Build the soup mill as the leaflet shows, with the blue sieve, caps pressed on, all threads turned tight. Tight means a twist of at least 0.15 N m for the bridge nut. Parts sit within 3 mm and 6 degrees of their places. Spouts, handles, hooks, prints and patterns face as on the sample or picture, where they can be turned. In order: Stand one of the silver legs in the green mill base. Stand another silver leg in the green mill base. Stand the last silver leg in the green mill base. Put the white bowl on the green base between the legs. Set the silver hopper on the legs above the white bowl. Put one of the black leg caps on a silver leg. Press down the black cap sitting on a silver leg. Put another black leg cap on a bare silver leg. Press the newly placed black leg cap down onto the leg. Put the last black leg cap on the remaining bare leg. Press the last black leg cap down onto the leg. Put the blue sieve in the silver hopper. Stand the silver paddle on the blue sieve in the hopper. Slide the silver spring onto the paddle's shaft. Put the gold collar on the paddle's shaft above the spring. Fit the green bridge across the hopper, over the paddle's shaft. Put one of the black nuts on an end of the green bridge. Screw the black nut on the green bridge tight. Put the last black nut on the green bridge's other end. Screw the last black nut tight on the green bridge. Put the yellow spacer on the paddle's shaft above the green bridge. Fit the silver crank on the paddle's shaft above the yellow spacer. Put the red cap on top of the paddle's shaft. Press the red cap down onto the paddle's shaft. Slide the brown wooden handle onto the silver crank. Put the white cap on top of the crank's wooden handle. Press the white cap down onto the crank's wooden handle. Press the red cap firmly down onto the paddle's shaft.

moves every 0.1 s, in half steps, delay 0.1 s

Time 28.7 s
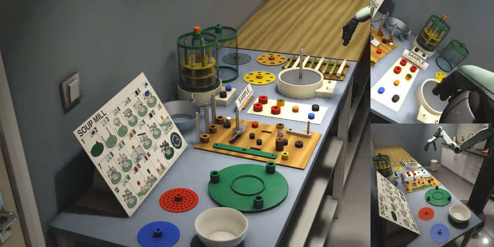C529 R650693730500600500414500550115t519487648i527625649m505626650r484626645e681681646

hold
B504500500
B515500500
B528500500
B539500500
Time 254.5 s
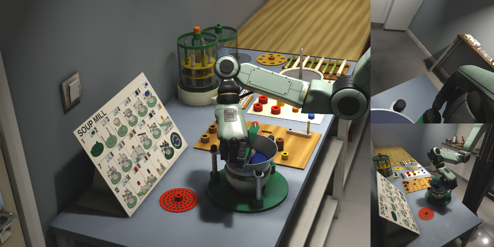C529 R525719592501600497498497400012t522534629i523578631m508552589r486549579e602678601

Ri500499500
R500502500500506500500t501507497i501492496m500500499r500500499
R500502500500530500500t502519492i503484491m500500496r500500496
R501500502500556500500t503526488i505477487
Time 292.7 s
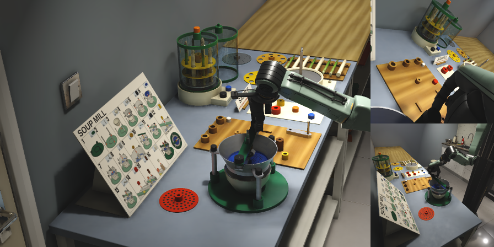C529 R544718639499600503506497600010t521536628i524576630m508554576r486552567e629689591

R500500500499542498500t503510497
R500500500499514498500
hold
hold
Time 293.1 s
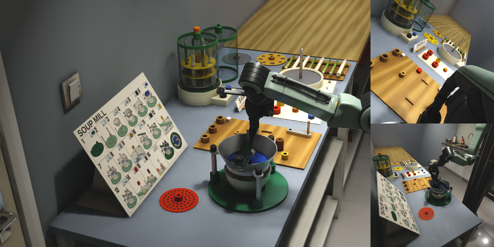C529 R543718639501600503532497595010t522536628i524576630m508554576r486552567e619686592

hold
Rt501506498i501494498
Rt500501500i500499500
Rt500499500i500501500
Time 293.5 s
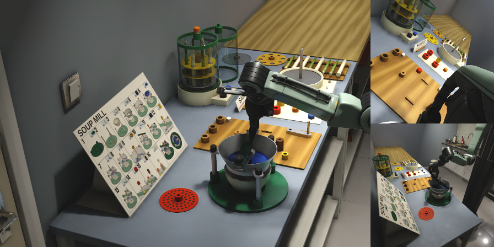C529 R543718639501600503531497595010t522536629i524576630m508554576r486552567e619686592

R501500502500494500500
R501500502500468500500t500499500i500501500
R500500503500440500500t500499500
R502500503500428500500t500497500i500502500
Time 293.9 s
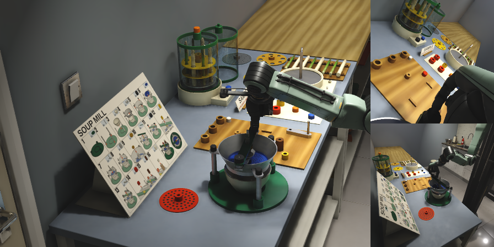C529 R543718639501600503515497599013t522534629i524578630m508554576r486552567e622687592

R502498503501426502500i500502499
R500498503500428503500
R498500501500432503500i499501500m500499505r500498504
R497500502501434502500t500501500m500498509r500497508
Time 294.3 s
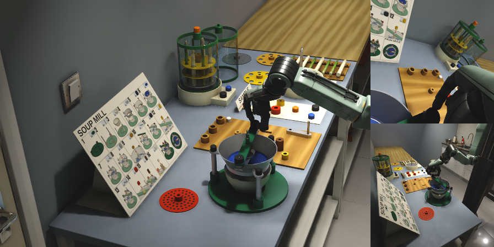C529 R543718640499600502460498592016t522531629i524580630m508554576r486552567e636691591

R498500501501438502500m500499510r500497508
R498500501498440501500m500500508r500498507
R498500501498442501500m500500505r500499505
R498500501500444503500
